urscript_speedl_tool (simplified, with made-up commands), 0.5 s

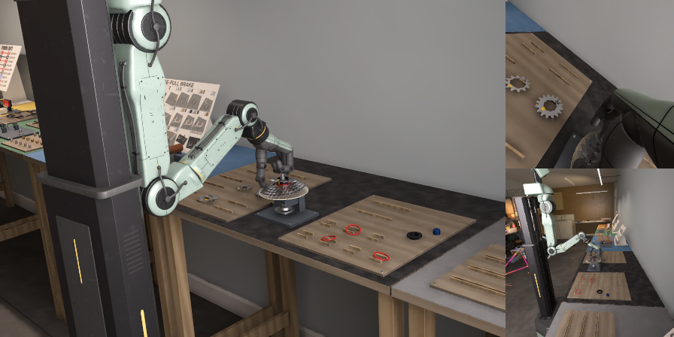R 15 604 1831, -1 100 -1, 72 1 69, 41, tips 21 15 142, 19 98 143, 8 53 90, -13 48 80. Base. Camera 691, -2 29 96, 100 8 0

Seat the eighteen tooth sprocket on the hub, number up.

speedl(in_tool([-0.003, 0.000, 0.014, -0.02, 0.00, -0.64]), a=5)
rq_move(163)
set_thumb([-0.004, -0.001, 0.001])
set_index([0.000, 0.000, 0.000])
set_middle([0.000, 0.000, 0.000])
set_ring([0.000, 0.000, 0.000])
set_base([0.000, 0.000, 0.000])
